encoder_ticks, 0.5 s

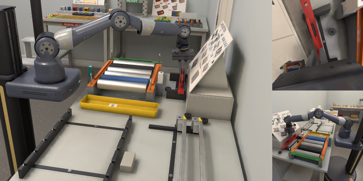R joints -21 76 20 -2 80 112, 714 247 111, 10 -1 -100, -100 0 -10, 16. Torso joints 570. Base. Camera 704 -1260 666, -15 90 -42, 98 17 3
1805,2908,2271,2021,2953,3317,16,570,0,0,2048

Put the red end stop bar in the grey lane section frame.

1804,2925,2282,2020,2923,3318,16,570,0,0,2048
